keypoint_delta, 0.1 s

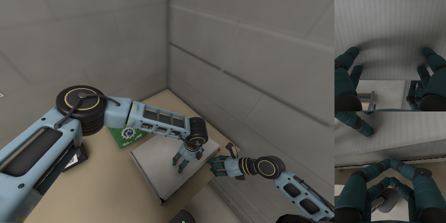R 202 602 204, -59 76 28, 74 37 57, 0, tips 18 -4 130, 19 5 130, -19 4 131, -19 -5 130. L 87 563 219, 0 100 0, 79 0 61, 100, tips 19 58 131, 19 -58 131, -19 -59 131, -19 58 130. Base. Head -3 49. Camera 677, 0 75 66, 100 0 0

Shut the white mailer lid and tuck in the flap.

R504498494t500523485i500466475m500466474r500533476 L500510499505499502498500497i500500500m500501501r500500500 B500500500
